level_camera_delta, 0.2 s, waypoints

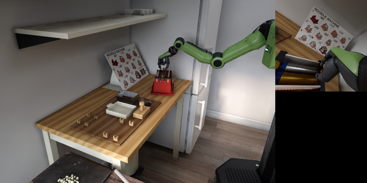R 189 499 1522, 0 100 0, -84 0 54, 16, tips 16 25 125, 15 68 125, 6 43 74, -10 41 66. Base. Camera 1467, 0 41 91, 100 0 0

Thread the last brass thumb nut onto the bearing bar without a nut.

R515500506500504501497t500502500i500499500m500500500r500500500 B500500500
